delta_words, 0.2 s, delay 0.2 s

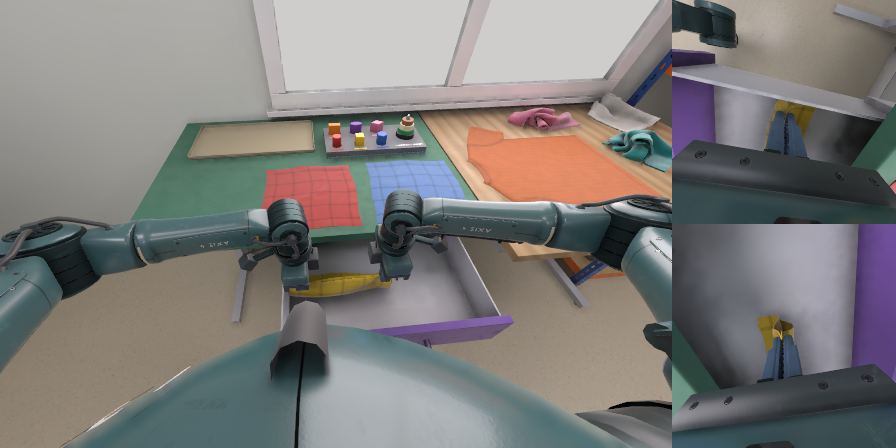R 112 513 295, 0 100 1, 11 1 -99, 3. L -80 516 275, 0 100 0, -10 0 99, 3. Base. Head -6 49. Camera 1244, 0 75 66, 100 0 0

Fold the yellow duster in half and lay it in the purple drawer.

R right 1 down 5 near 5 open 1 L right 1 down 5 near 5 close 2
